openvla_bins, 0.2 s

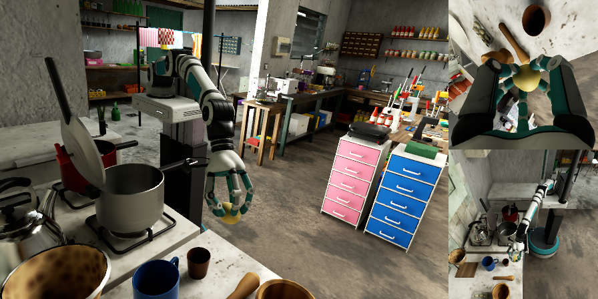R 12 151 676, 11 98 -18, 76 3 65, 43, tips 0 -24 146, 31 -11 146, 19 27 146, -19 25 146, -23 -7 146. Camera 552, 9 -92 -37

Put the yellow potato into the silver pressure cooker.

104 104 132 136 121 137 46 128 128 128 128 128 128 128 128 128 128 128 128 128 128 128
